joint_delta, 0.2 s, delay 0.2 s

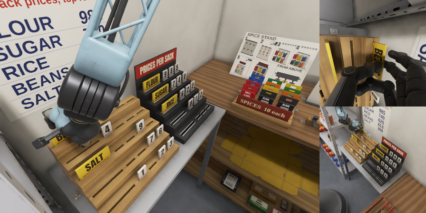R joints 24 51 31 112 52 -34 -52, 830 -41 989, 61 -18 -77, 74 -22 64, 0, tips 0 10 163, 30 51 178, 0 29 180, -30 -25 119. Torso joints 658. Camera 456 196 1364, 29 -74 -61, -93 -37 1

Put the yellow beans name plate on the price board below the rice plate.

R509465510516533511476501t500496503i500500500m500495499r500500500
